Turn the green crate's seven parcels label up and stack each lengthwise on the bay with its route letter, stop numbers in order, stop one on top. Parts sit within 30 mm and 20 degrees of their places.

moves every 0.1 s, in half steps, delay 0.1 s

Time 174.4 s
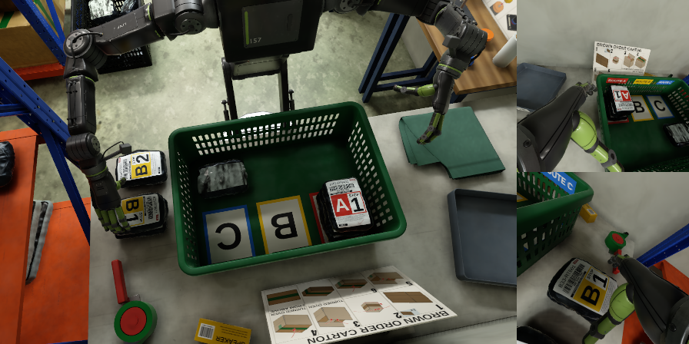C566 R401742333510599503521501402096t515469611i521625611m504625613r488626609l470621588e378683427 L599690375429569489470484594096t515533610i521374611m504374612r488373608l471380589e637687472

R486496549500498506500
R481500562501498508500
R476500580501500512500
R474502594499502514500e516546599
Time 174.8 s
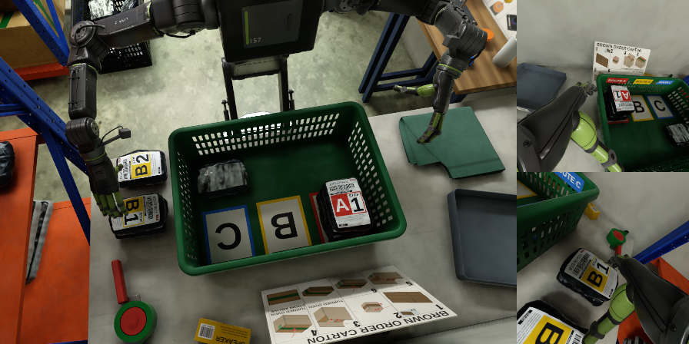C566 R397741344506600503522502403096t515469611i521625611m504625613r488626609l470621588e378686438 L599690375429569489470484594096t515533610i521374611m504374612r488373608l471380589e637687472

R472508603497502516500
R478512598499502516500e534544600
R487518583499504512500e543550583
R494524569499504510500e542540569
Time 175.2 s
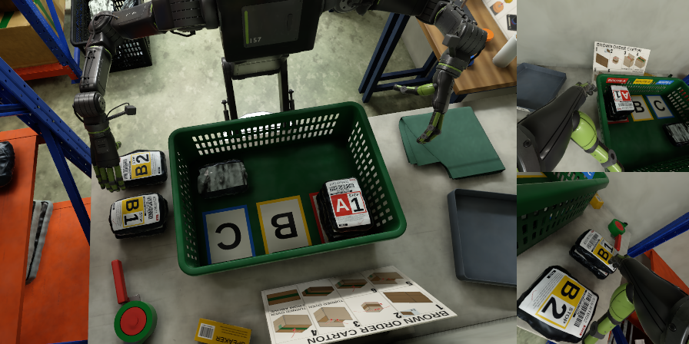C566 R392742363495600501520502402096t515469611i521625611m504625613r488626609l470621588e383696460 L599690376429569489470484594096t515533610i521374611m504374612r488373608l471380589e637687472

R497516538500502506500
R499506512
hold
hold
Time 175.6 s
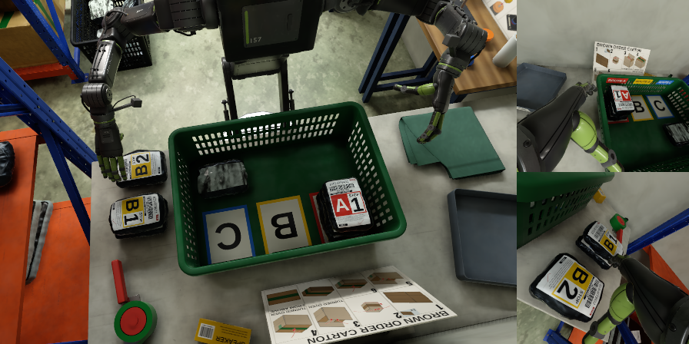C566 R391745373490600500518502402096t515469611i521625611m504625613r488626609l470621588e389701470 L599690376429569489470484594096t515533610i521374611m504374612r488373608l471380589e637687472

hold
hold
R502500500
R502504498
hold
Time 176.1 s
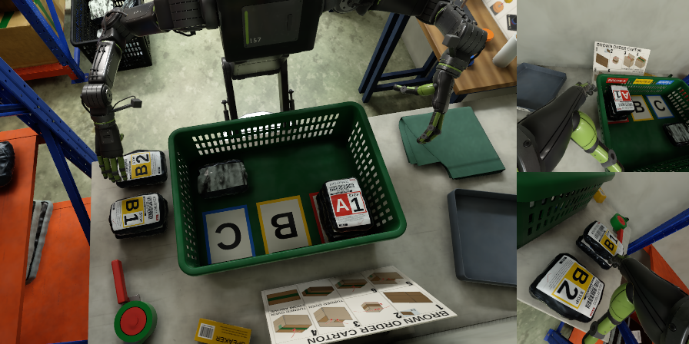C566 R391746373491600501518502402096t515469611i521625611m504625613r488626609l470621588e389701470 L599690376429569489470484594096t515533610i521374611m504374612r488373608l471380589e637687472

hold
hold
R506518502t500496496i500504497m500503497r500503497l499503497
R512536505
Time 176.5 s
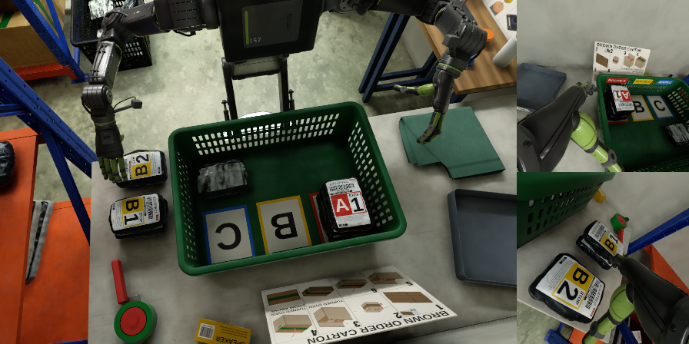C566 R391747372491600501518502402096t515468611i521625611m504626613r488626609l470621588e389701470 L599690376429569489470484594096t515533610i521374611m504374612r488373608l471380589e637687472

R512542505500498500500
R512542503m500501499r500501499
R510540503
R508536503
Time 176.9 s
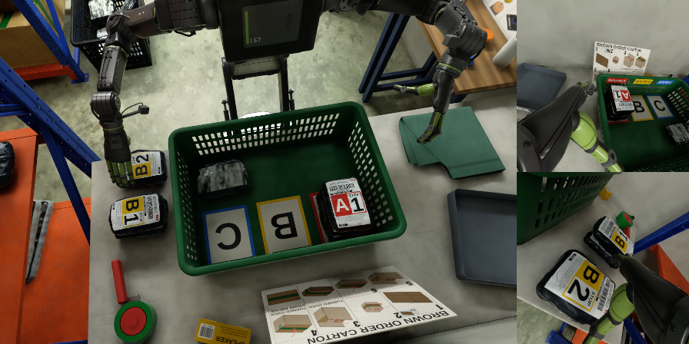C566 R394756373491600501519503402096t515465607i521628608m504629610r488629606l470623586e391704470 L599690376429569489470484594096t515533610i521374611m504374612r488373608l471380589e637687472

R504532502
R504530502502500500500
R502524500
R502520500
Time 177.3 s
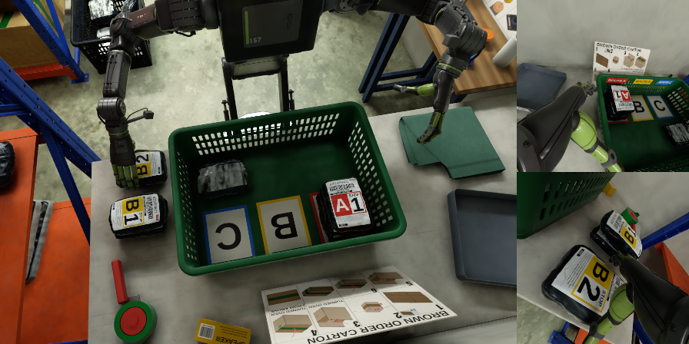C566 R395763374491600502519503402096t515465607i521628608m504629609r488629606l470623586e392706470 L599690376429569489470484594096t515533610i521374611m504374612r488373608l471380589e637687472

hold
R500504500
hold
hold
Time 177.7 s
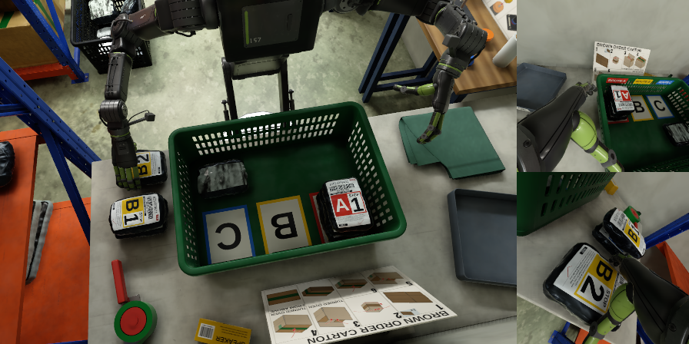C566 R395765374491600502519503402096t515465607i521628608m504629609r488629606l470623586e393707470 L599690376429569489470484594096t515533610i521374611m504374612r488373608l471380589e637687472

R500498500t500503503i500494504m500495504r500495504l502495505
Rt500505505i500494505
Rm500495504r500496504l501495505
Rt500504503i500496504m500496504r500496504l500494505
Ri500501499m500496504r500495504
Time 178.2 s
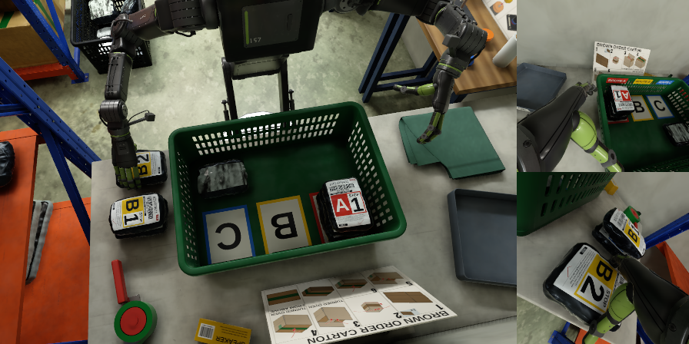C566 R395765374491600501519503402096t515469612i521624612m504624613r488625610l472616594e393707470 L599690376429569489470484594096t515533610i521374611m504374612r488373608l471380589e637687472

Rt500503502m500495504r500494504l500494505
Rt500503502m500494504r500494504l499491506
Rt500503502m500499500r500495504l499493504
Rt500504502r500495503
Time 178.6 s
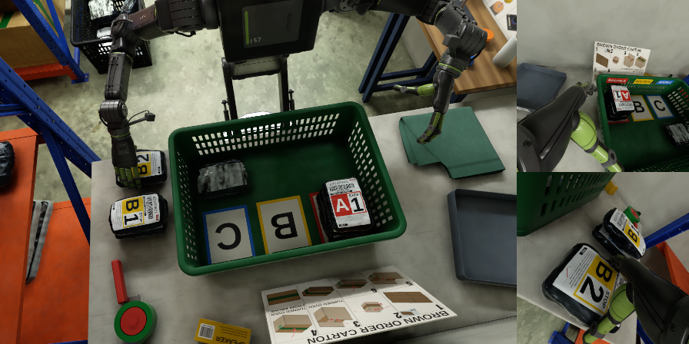C566 R395765374491600501519503402096t515473615i521624612m504619618r488618615l472606601e393707470 L599690375429569489470484594096t515533610i521374611m504374612r488373608l471380589e637687472

Rt500504502r500494503l500495502
Rt500504502r500494503l500494503
Rt500503502r500501500l500499500
Rt500511504i500494503m500496501r500505497l500515490
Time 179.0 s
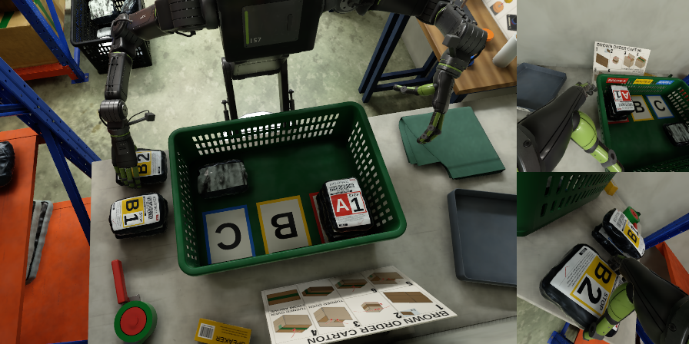C566 R395765374491600501519503402096t516477617i521625612m504620617r488612619l472598606e393707470 L599690376429569489470484594096t515533610i521374611m504374612r488373608l471380589e637687472

Rt500523506i499489505m500493502r500504497
Rt501532507i499486506m500491502
Rm500491502r500496501
Rt500528506i500487506m500489504r500493503l499503498
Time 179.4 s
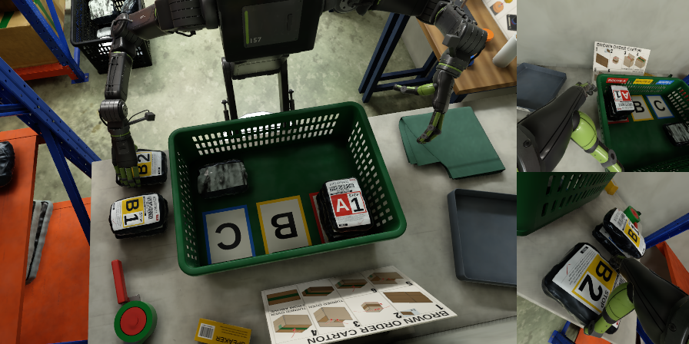C566 R395765374491600502519503402096t515483619i521620614m504618617r487617616l472610599e393707470 L599690376429569489470484594096t515533610i521374611m504374612r488373608l471380589e637687472

Rm500489503
hold
Ri500488505
hold
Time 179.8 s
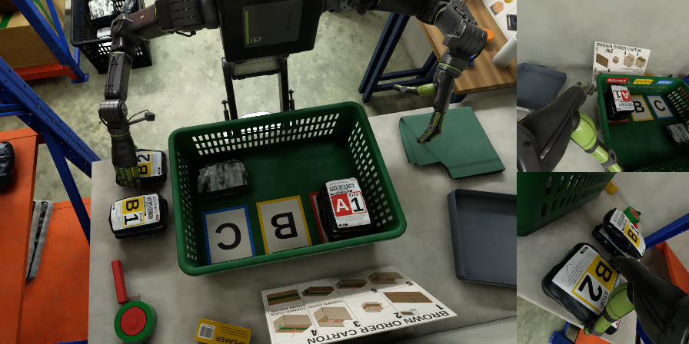C566 R395765374491600502519503402096t515483619i521619614m504617618r488615617l472612597e393707470 L599690376429569489470484594096t515533610i521374611m504374612r488373608l471380589e637687472

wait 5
Ri500489504m501491502r501494502
hold
hold
hold
R500486500
R500468498
R499446492496498498500t498529505i500490504r500493503
R501426488496498496500
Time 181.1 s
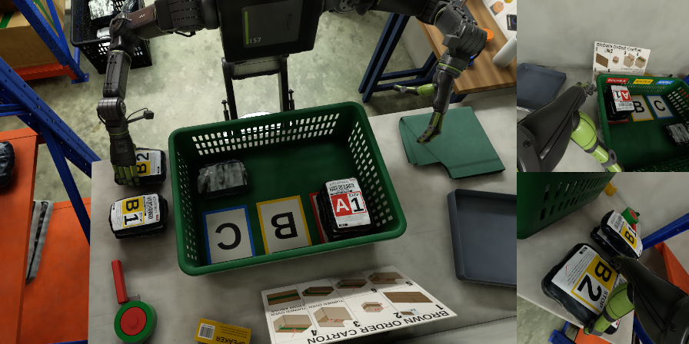C566 R395761374491600502519503402096t516483620i521619614m504617618r488615617l472612597e392706470 L599690375429569489470484594096t515533610i521374611m504374612r488373608l471380589e637687472

R504412474491494493500
R506408455487490489500r500494502
R507404443483486485500
R509406439481482484500
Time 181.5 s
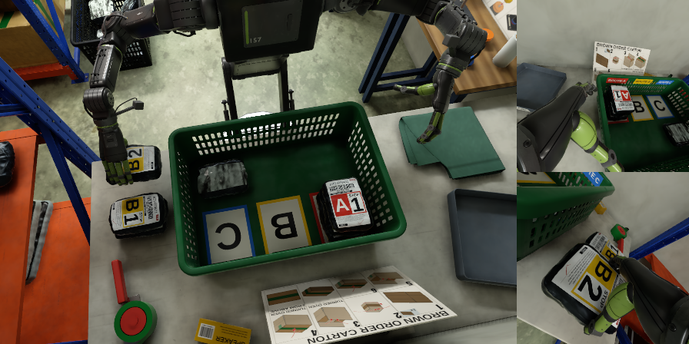C566 R396743366497600493525494403096t515483619i521619614m504617618r487616617l472612597e389702467 L599690376429569489470484594096t515533610i521374611m504374612r488373608l471380589e637687472

R517412434480480482500
R524418430480478482500r500492503
R534424431480474482500
R545428434480472482500
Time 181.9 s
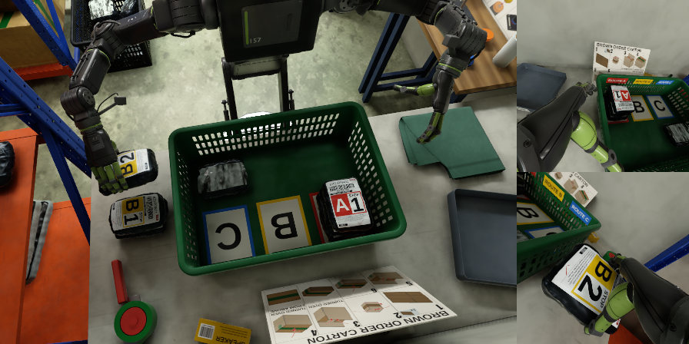C566 R401725351512597480538477411096t515483619i521619614m504617618r487616617l472612597e384700455 L599690375429569489470484594096t515533610i521374611m504374612r488373608l471380589e637687472

R555432439481472484500
R564438445481470486500
R574444450483468487500e489468437
R583448457483466491500t500528505
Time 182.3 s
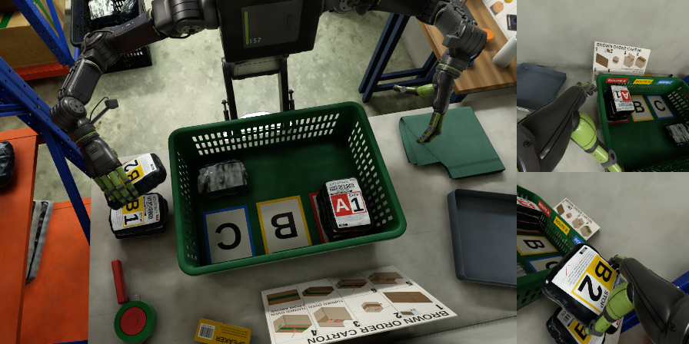C566 R414711337529591472553460426096t515483619i521619614m504617618r487615617l472612597e381696441 L599690375429569489470484594096t515533610i521374611m504374612r488373608l471380589e637687472

R590456469485466493500
R595464478486466495500
R599472486488466499500
R600482492488466503500
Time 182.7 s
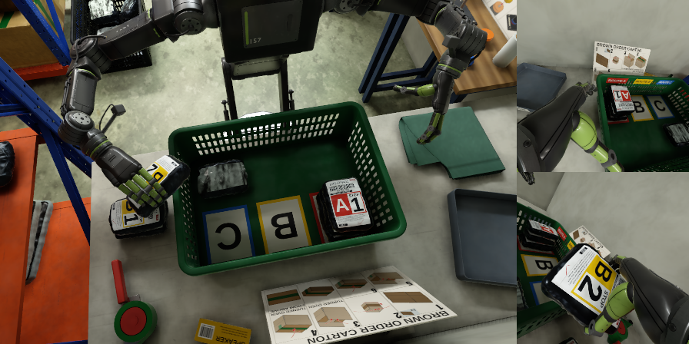C566 R434703330540587471569451446096t515483619i521619614m504617618r487615617l472612597e380688427 L599690375429569489470484594096t515533610i521374611m504374612r488373608l471380589e637687472

R604492495490466505500
R608504495493466509500
R610516493497466512500
R612526493499466514500
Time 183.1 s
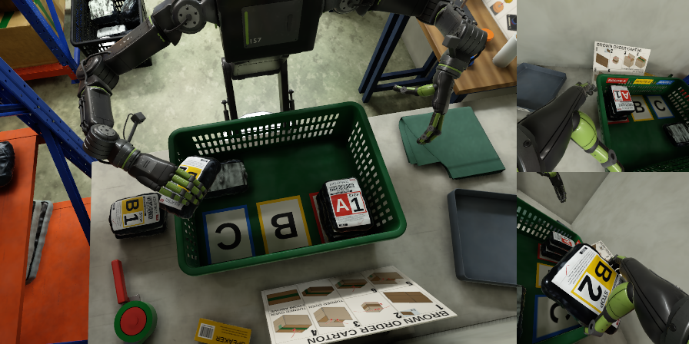C566 R457703328541588477583453469096t515483619i521619614m504617618r487615617l472612597e386691412 L599690375429569489470484594096t515533610i521374611m504374612r488373608l471380589e637687472

R608534491499470516500
R602542492499472518500
R600548492502474520500
R596552492502476522500
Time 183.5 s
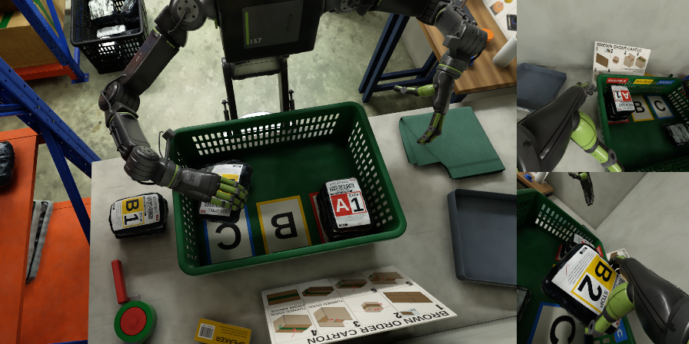C566 R480712326533593486593465490096t515483619i521619614m504617618r487615617l472612597e402699394 L599690375429569489470484594096t515533610i521374611m504374612r488373608l471380589e637687472

R592558492502476522500i500491504m500490503r501492503
R592562490502478522500
R586566491500480522500
R580568493500482522500
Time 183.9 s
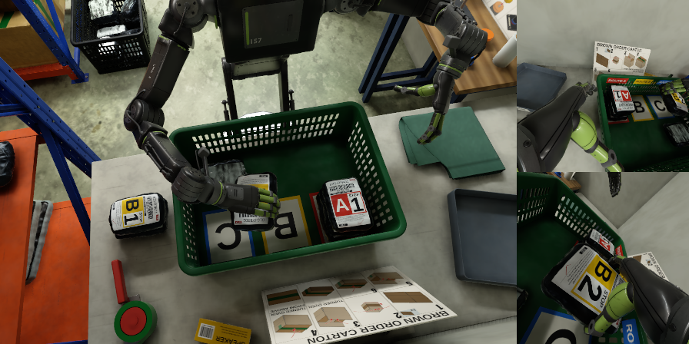C566 R500726324518598492598482506096t515483619i521620614m504617618r488615617l472612597e420701381 L599690375429569489470484594096t515533610i521374611m504374612r488373608l471380589e637687472

R568566494500486520500
R560564493499490516500
R549558490497492514500
R543552484495494510500
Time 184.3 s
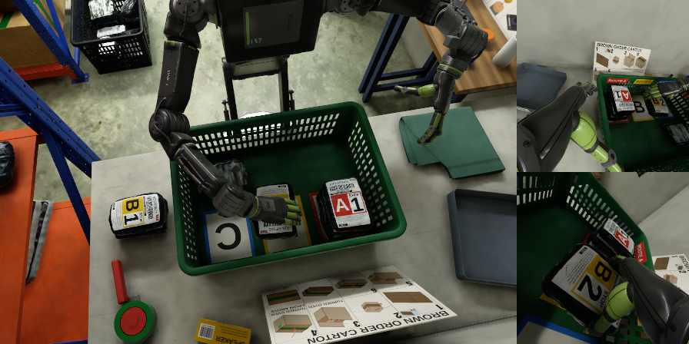C566 R515742322505600493599497516096t515483619i521620614m504617619r488615617l472612597e438702375 L600690375429569489470484594096t515533610i521374611m504374612r488373608l471380589e637687472

R533544481495498508500
R523536484497500506500
R511518491
hold
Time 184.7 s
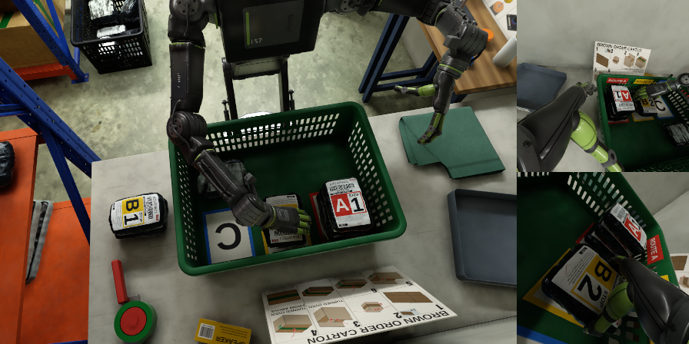C566 R521752318498600491598503518096t516483619i521620614m504617619r488615617l472612597e451701373 L600690375429569489470484594096t515533610i521374611m504374612r488373608l471380589e637687472

hold
hold
hold
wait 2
R496494502
